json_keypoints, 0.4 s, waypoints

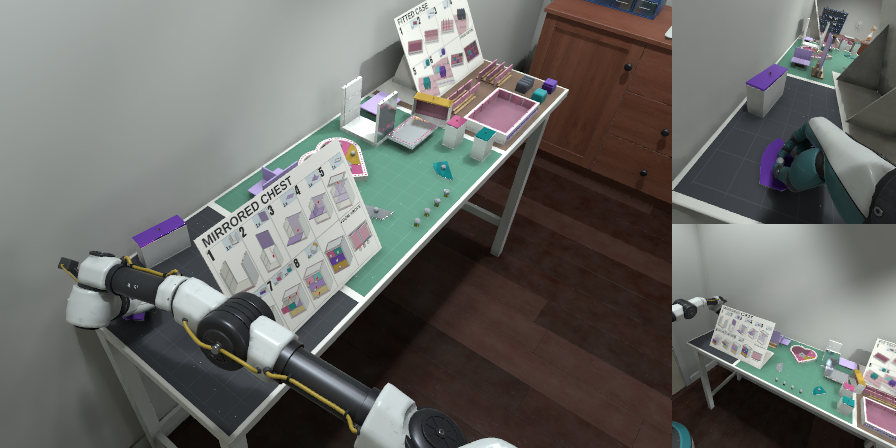R 434 -774 20, 19 -38 -91, -90 -45 0, 1, tips 16 35 124, 17 58 125, 6 44 69, -10 40 61, -21 39 55. Base. Camera 316 67 997, -28 -66 -70, -93 37 3
{"arm": {"points": [411.3, -728.3, 128.9, 443.4, -769.0, 20.2, 424.7, -778.3, 20.1], "thumb": [16.1, 35.2, 123.8], "index": [16.7, 58.4, 125.2], "middle": [6.4, 43.6, 69.3], "ring": [-9.6, 39.8, 61.1], "little": [-20.6, 39.1, 54.9]}, "base": [0.0, 0.0, 0.000]}

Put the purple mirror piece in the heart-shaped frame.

{"arm": {"points": [410.0, -729.6, 134.3, 443.3, -768.8, 25.4, 425.8, -778.5, 25.4], "thumb": [16.6, 48.9, 119.4], "index": [18.7, 43.9, 119.5], "middle": [6.4, 43.7, 64.6], "ring": [-9.6, 39.8, 58.1], "little": [-20.6, 40.2, 52.0]}, "base": [0.0, 0.0, 0.001]}
